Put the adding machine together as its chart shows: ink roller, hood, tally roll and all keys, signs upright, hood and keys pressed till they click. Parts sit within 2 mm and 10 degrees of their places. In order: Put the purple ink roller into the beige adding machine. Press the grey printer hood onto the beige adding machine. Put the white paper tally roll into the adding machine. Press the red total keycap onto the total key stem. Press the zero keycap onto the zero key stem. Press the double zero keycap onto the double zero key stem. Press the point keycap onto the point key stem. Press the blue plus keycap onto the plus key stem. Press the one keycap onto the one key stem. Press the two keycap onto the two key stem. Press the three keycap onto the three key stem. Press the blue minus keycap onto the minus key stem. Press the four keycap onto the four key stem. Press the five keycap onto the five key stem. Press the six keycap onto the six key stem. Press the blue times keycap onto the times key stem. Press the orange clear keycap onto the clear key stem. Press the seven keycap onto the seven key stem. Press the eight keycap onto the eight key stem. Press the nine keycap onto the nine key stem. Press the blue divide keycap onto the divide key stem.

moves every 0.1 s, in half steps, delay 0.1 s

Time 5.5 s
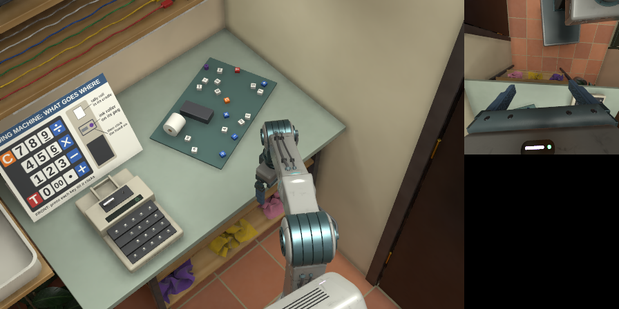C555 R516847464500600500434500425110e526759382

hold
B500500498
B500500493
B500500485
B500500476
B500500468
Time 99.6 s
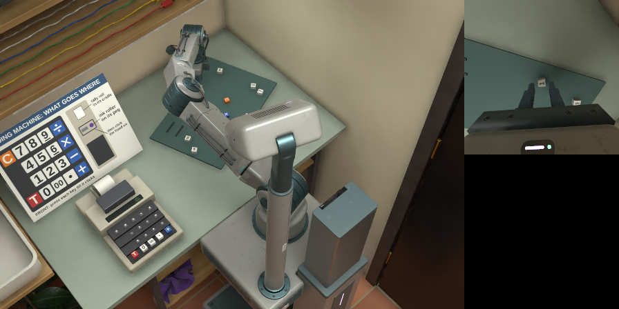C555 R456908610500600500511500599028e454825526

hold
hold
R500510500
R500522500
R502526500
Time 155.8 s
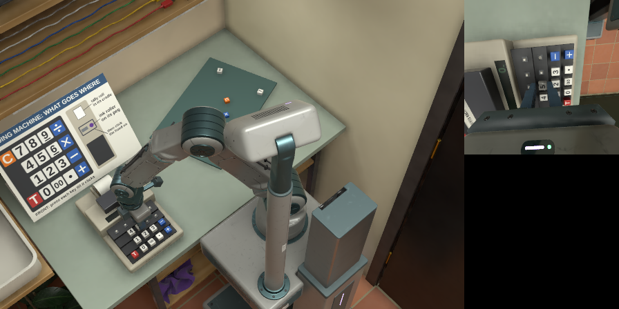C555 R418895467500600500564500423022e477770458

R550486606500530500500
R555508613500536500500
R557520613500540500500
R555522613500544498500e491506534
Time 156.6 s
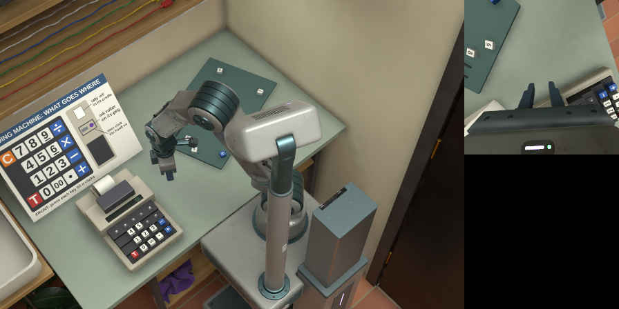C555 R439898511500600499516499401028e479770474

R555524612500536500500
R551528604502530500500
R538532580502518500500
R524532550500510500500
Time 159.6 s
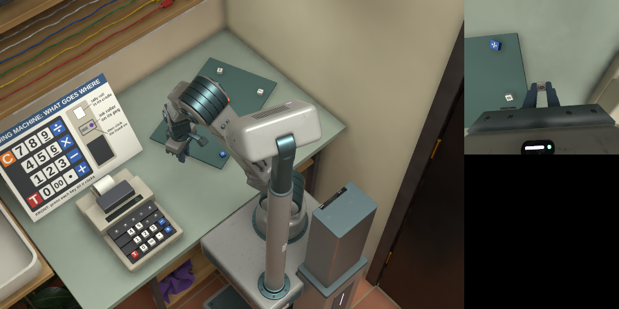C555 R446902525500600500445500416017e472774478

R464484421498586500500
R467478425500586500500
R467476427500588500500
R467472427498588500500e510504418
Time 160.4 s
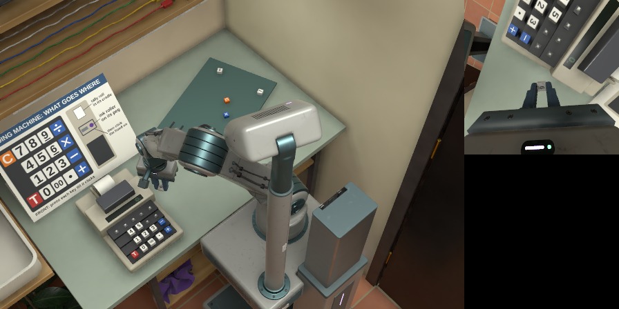C555 R430892489500600500407500538017e475776437

R461496404498574500500
R468506423498552500500
R480514451500526500500
R489512478500510500500
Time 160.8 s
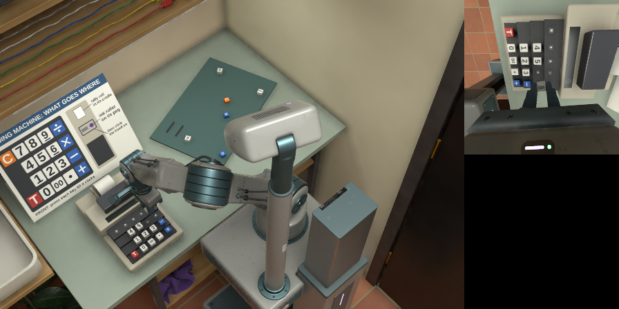C555 R423892471500600500433500575017e476782424

hold
hold
hold
R500500500
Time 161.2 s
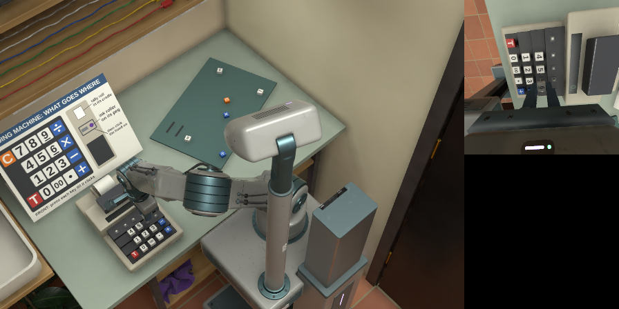C555 R422893469500600500435500576017e476782423

hold
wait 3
R502512500
R502524500e485514495
R500528502
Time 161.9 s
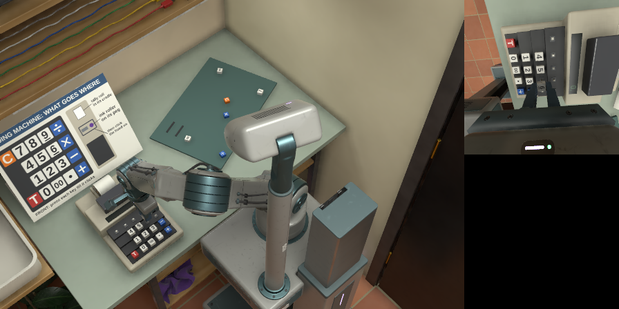C555 R422895469500600500435500576017e474784422

R500524500
R500520502
R500516500
R500514500
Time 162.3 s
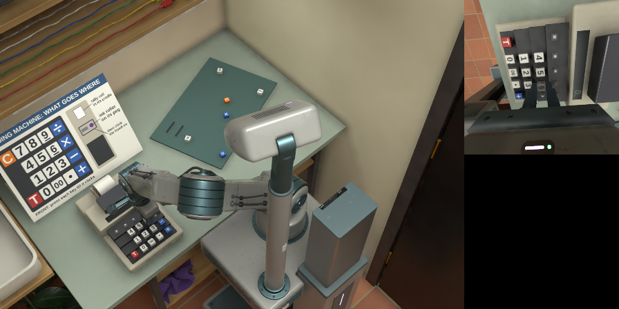C555 R422900469500600500435500576017e471786422

R500514500
R500514500
R500518500
hold
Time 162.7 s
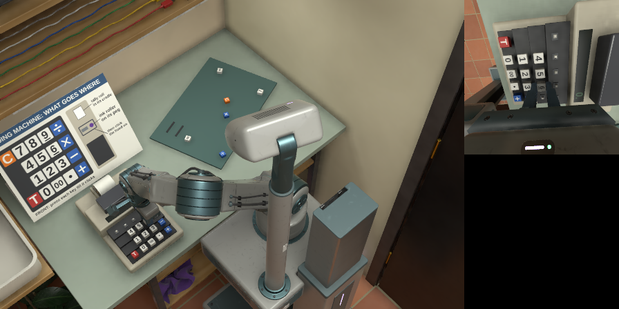C555 R422901469500600500435500576017e470786423

hold
R500508500
R500500500
R500498500
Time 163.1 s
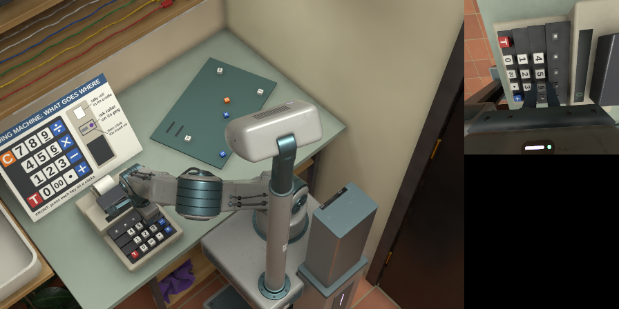C555 R422901469500600500435500576017e471786423

hold
hold
R500498500498500500510
R500498500498500500505
R502500500500500500500
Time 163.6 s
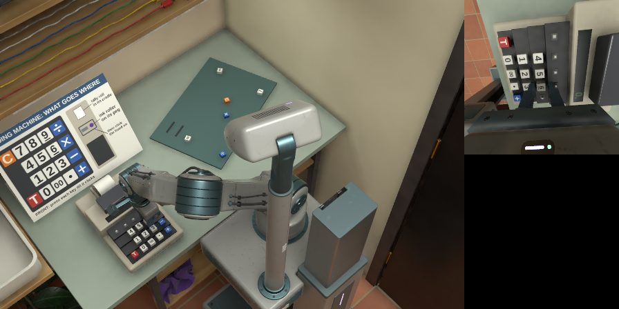C555 R422901470500600500435500576022e471786423

hold
R503486504
R506462509
R518450531500502500500
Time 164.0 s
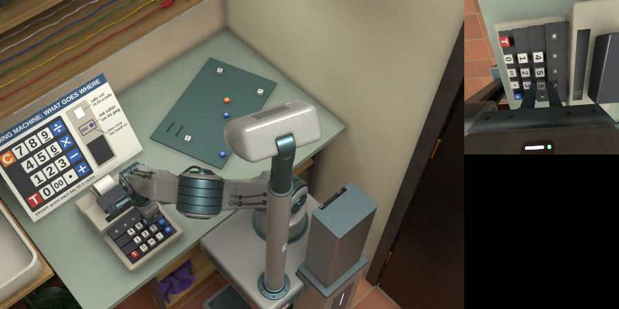C555 R423897470500600500435500576022e473784424

R535454564500506500500e518472531
R549472594500508500506e503476544
R556494607500510500500e485484556
R559508611500512498500e470492563
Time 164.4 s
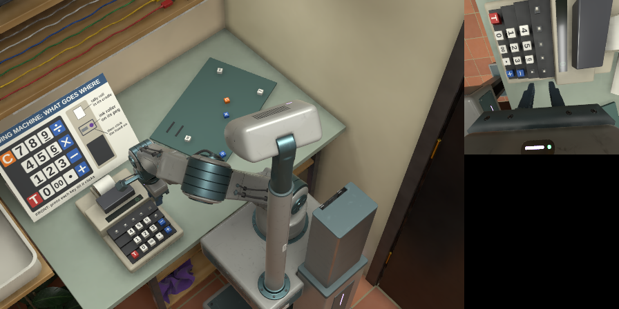C555 R432891488499600500439500580028e474778433

R559514611500512498500e465498568
R559516611502512500500e463500572
R561516610502514500500e464504576
R561516610500514500500e463510581
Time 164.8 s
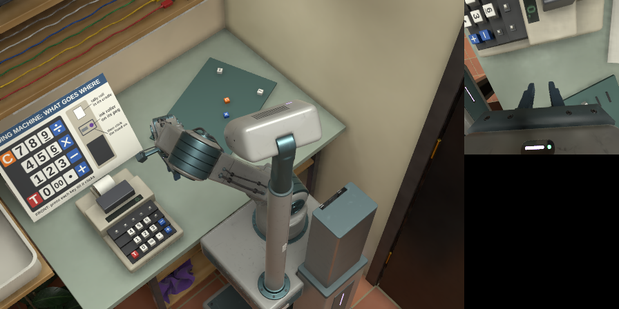C555 R444894512500600500447500585028e466778449

R561514610500514500500e464516587
R561514610502514500500e467518590
R559514611502514500500e470522594
R559516611500514500500e474528597
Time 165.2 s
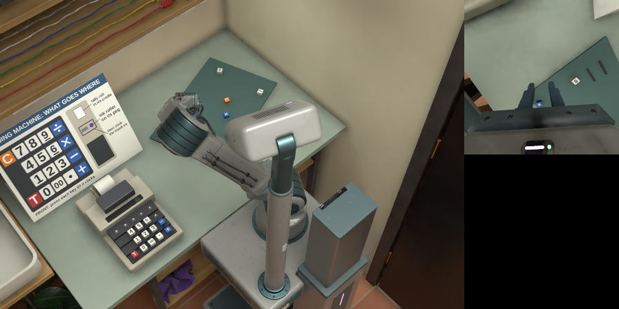C555 R457898535500600500457500590028e459782468

R559516611500514500500e481532600
R561514610502514500500e487534600
R561514610502512500500e494536601
R558518607500510500500e499540600
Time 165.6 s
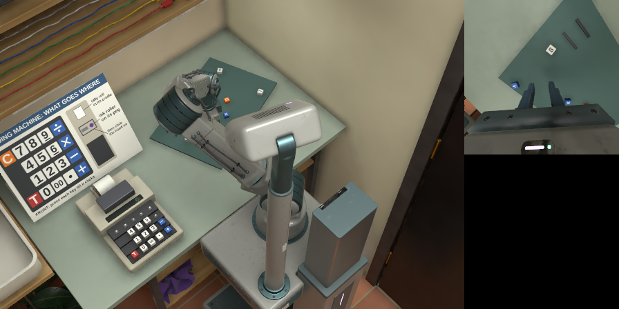C555 R470901559500600500466500594028e456790490

R555520603500508500500e505544597
R545524585502506500500e508540580
R531528555502504502500e507532558
R516524527
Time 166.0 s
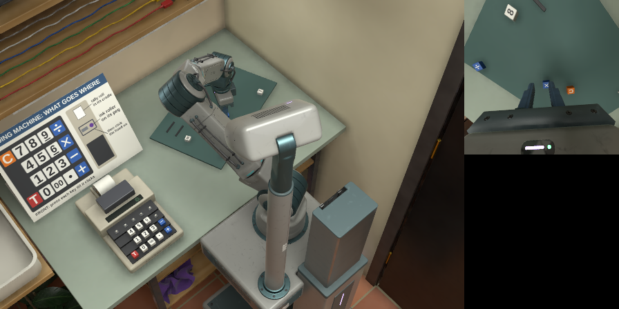C555 R479906577500600499470501596028e457798508

hold
R500502502
hold
hold
hold
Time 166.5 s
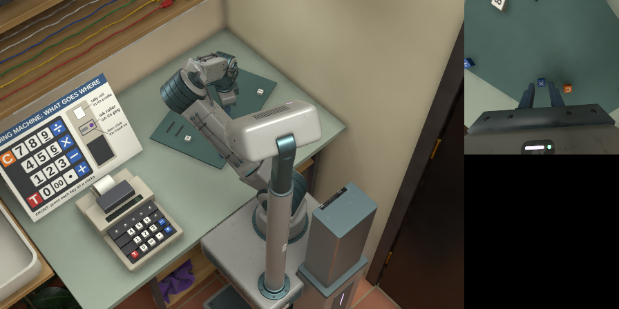C555 R480908578500600500470500596028e457799510

R500512500
R502522500500498500500
R502524500
R502520500
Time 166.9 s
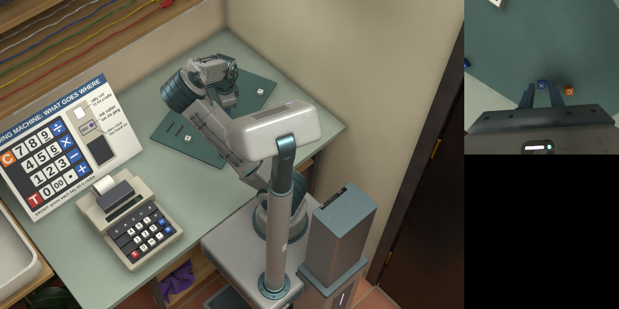C555 R480911578500600500469500595028e457801511

hold
R500506500
hold
R500500500500500500480
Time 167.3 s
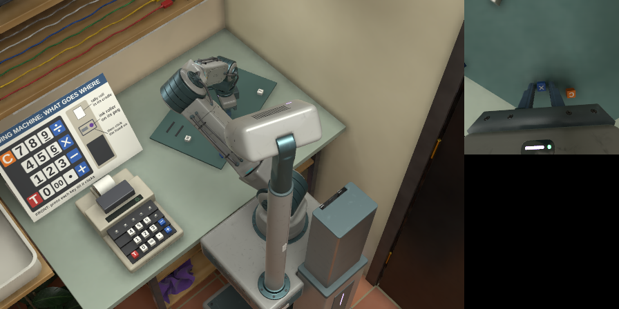C555 R480913578500600500470500595028e457802512

hold
hold
hold
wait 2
R493478487
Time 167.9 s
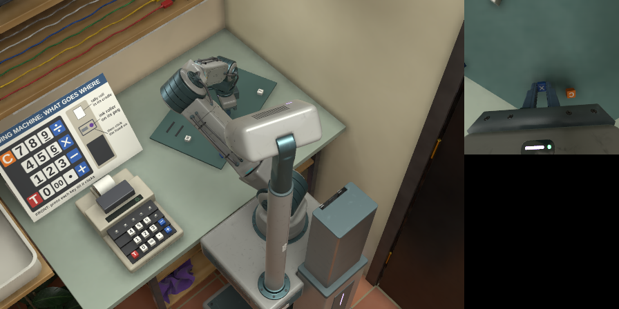C555 R480913578500600500470500595017e457802512

R486458470500498500500
R470452439500496500500
R454460409500492498500e492452406
R444470393500490498500e491454394
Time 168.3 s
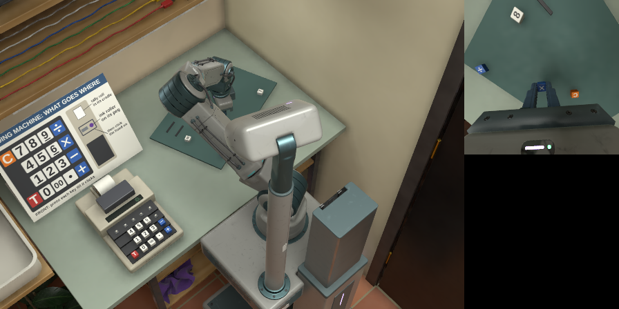C555 R474904566500600500467500594017e456793498

R443480387500488500500e499458394
R443484387498486500500
R443484385498486500500
R441484385498486500500
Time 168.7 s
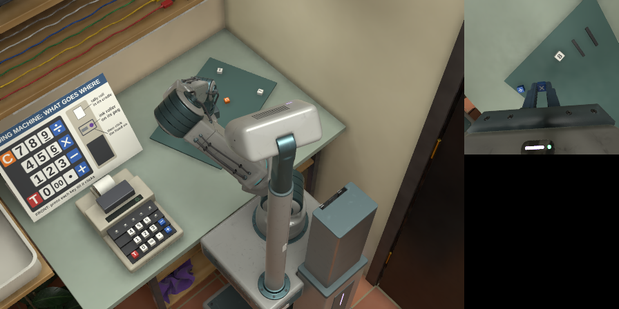C555 R462900542500600500458500591017e458784475

R443484385500484500500e525474399
R443482387500484500500
R441484385500484498500
R441484387498484498500
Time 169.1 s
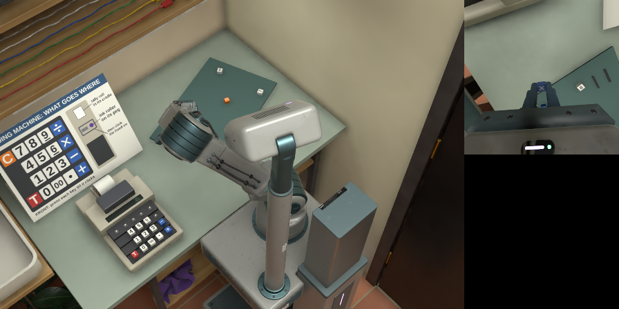C555 R449896517500600501447499585017e465778454

R443484387498486500500
R443484385498486502500e541494420
R443484387500488500500
R443486389500490500500
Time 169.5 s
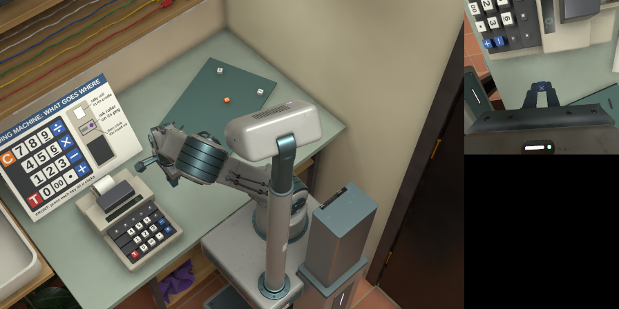C555 R437893493500600501439500579017e474777436

R447492396498490500500
R460502422
R474510450
R487508476
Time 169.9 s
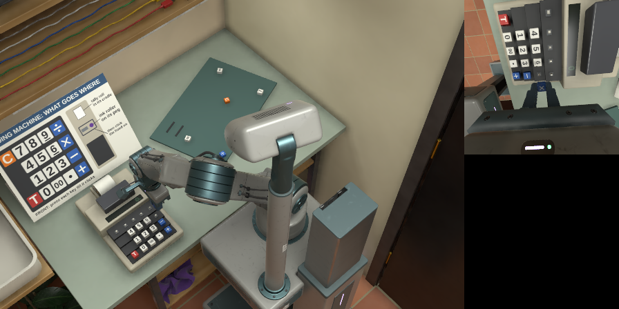C555 R429893475500600500436500576017e477779427

hold
R500500500
hold
hold
hold
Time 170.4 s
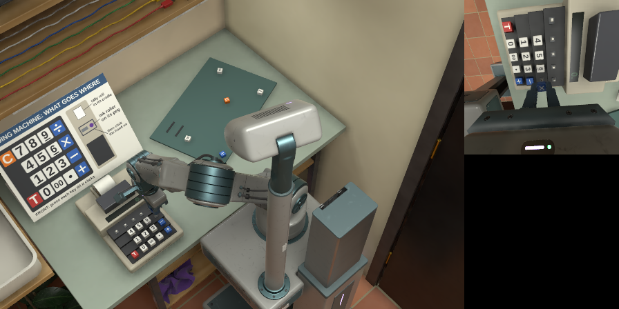C555 R428893474500600500436500576017e477779427

hold
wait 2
R500512502
R500522502
R500526500
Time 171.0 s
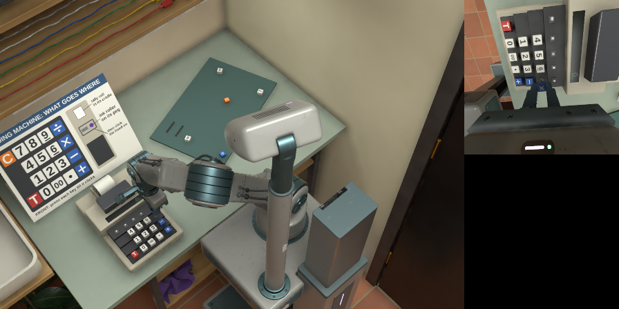C555 R428896475500600500436500577017e475780427

R500524500
R500520500
R500516500500498500500
R500514500
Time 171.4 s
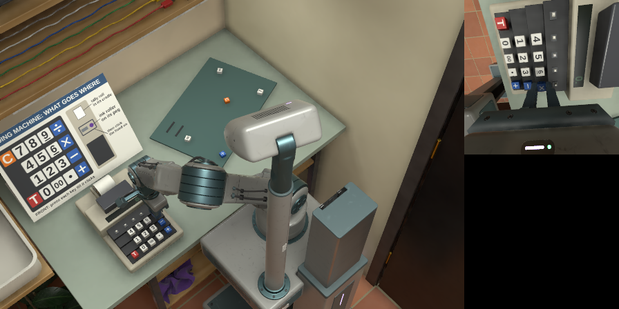C555 R428900474500600500435500576017e473782427

R500514500
R500514500e491510494
R500516500
R500516500
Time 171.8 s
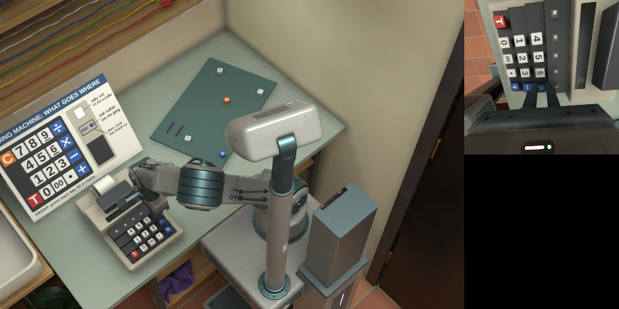C555 R428901474500600500435500576017e471783426

R500514500
R500506500
R500500500
R500498500
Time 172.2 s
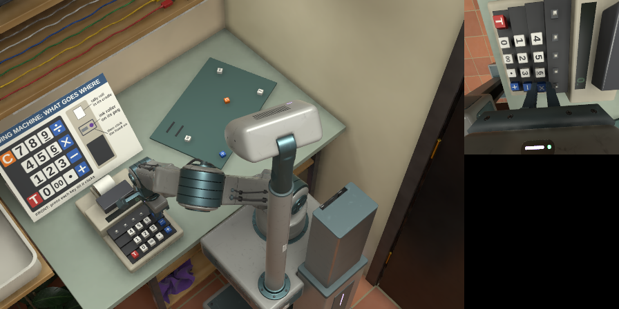C555 R428901474500600500435500576017e472783426

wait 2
R500498500500500500510
R500498500500500500505
R500498502
hold
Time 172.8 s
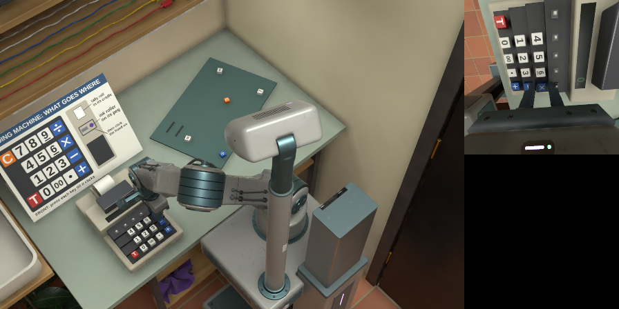C555 R428901474500600500435500576022e472783426

R503484504
R504460511500498500500
R516448538500492500500
R533454575500484500500
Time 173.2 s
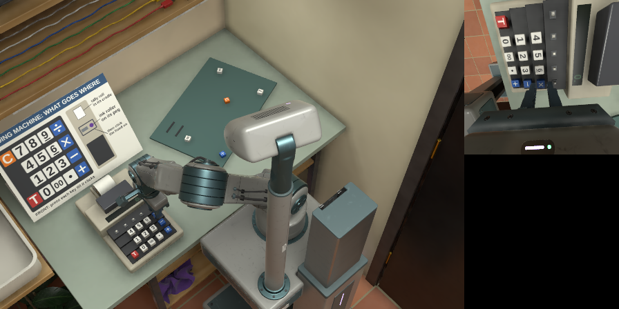C555 R429895476500600500434500575022e476779429

R547472605500476500506
R552496618500470500500e483480581
R552510620500466500500
R554516620500464500500
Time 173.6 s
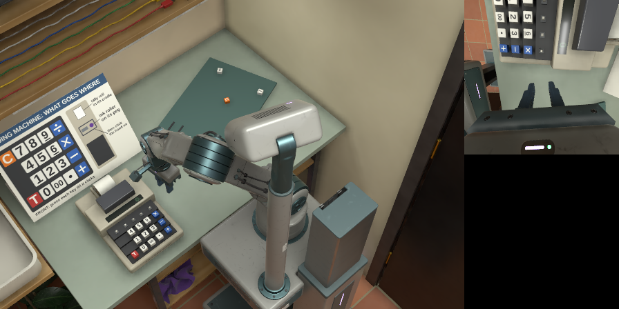C555 R437891495500600500423500564028e475774441

R555516622502460500500
R555514622502458500500
R552514620502456500500e478512596
R555514622500456500500e480518596
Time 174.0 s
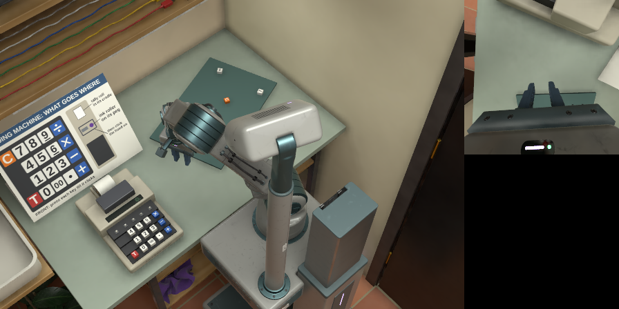C555 R450894524500600500406500535028e469775468

R555514622500456500500
R555514622502456500500
R555514622502458500500
R554514620502460500500
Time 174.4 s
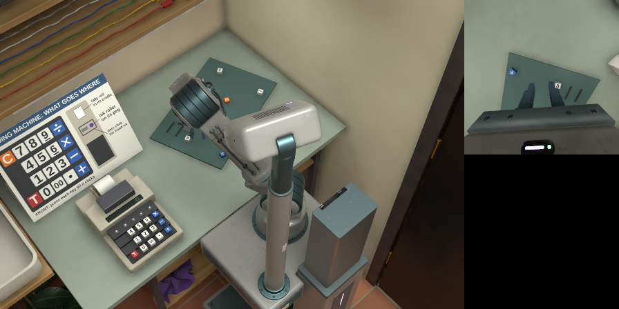C555 R461898550500600500400500503028e468780490

R554516620502462500500
R554516620500464500500e511540598
R552516620500468500500e513546595
R552520616502474500500e518550592
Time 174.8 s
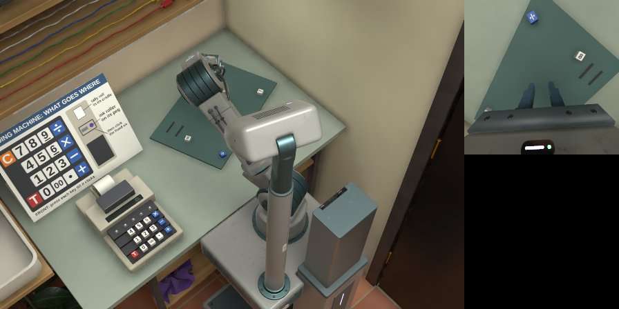C555 R472901576500600499403500476028e470788511

R543526593502480502500e519546576
R528530562
R512524532502496500500
R504512511
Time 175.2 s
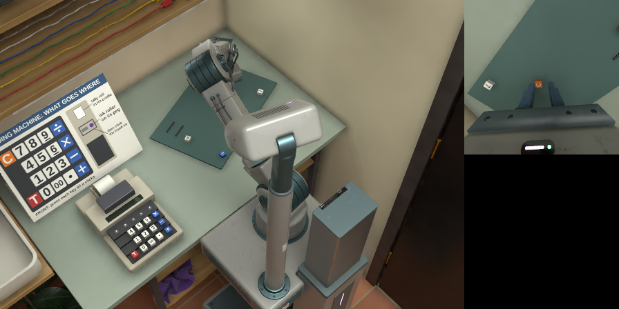C555 R480907594500600499407500465028e473797524

hold
hold
hold
hold
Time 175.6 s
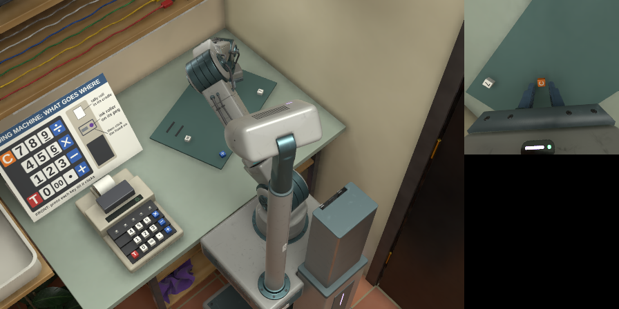C555 R480908595500600500407500464028e473797524

R500510500
R500522500
R500526502
R502520502
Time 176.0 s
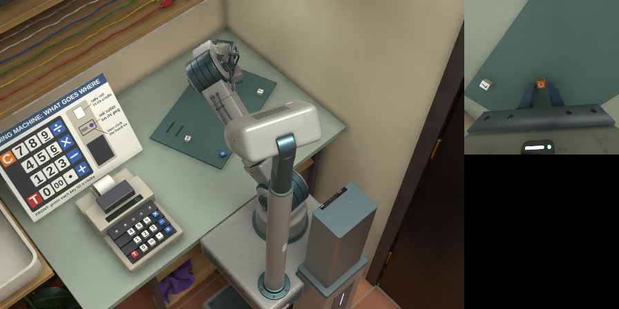C555 R480911595500600500407500464028e472799525

R500512500
hold
hold
R500500500500500500480
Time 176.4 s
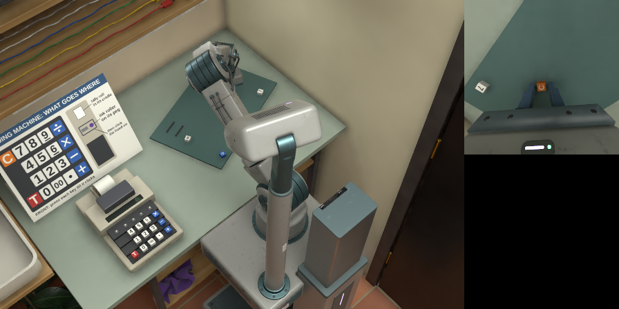C555 R480913595500600500407500464028e472800526

hold
hold
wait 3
R493478487
R484458471
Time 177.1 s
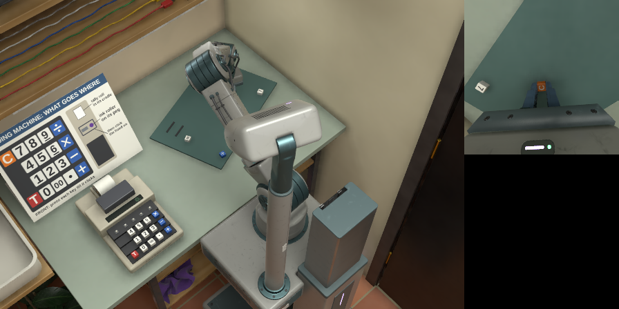C555 R480913594500600500407500464017e472798525

R465458438
R450470410
R438482394
R436490390498496500500e480462418
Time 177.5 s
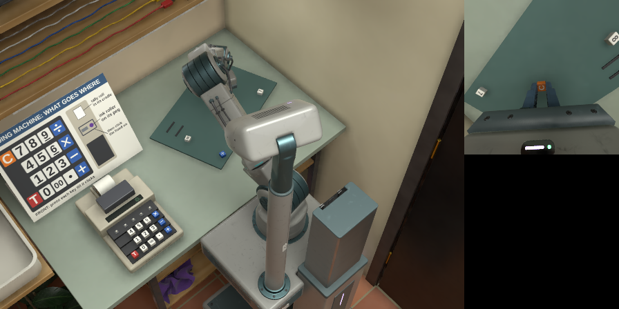C555 R472905580500600501407500464017e470788510

R437492390498484500500e486464419
R437488388498470500500e499462421
R439484388500456500500
R439484390500448500500
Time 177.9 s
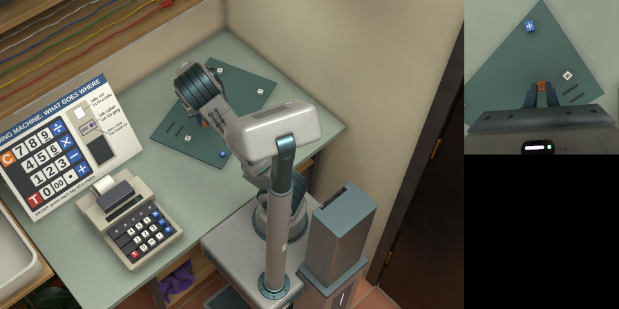C555 R460903559500600500412500453017e468782497

R439482390500442500500
R439480388498438500500
R439478388498434500500
R439478390500432498500
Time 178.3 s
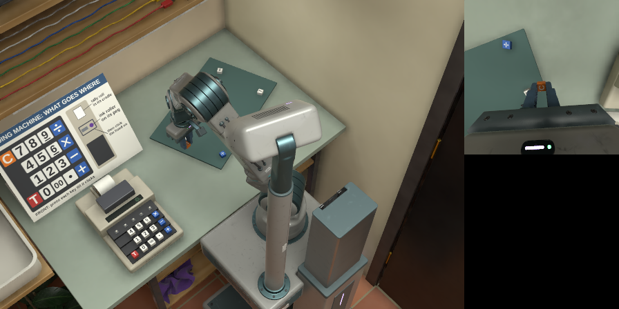C555 R446898532500600500444500417017e475773480

R440478392500430500500e518482447
R437478390500428500500
R437478390498430500500
R436480390498432500500
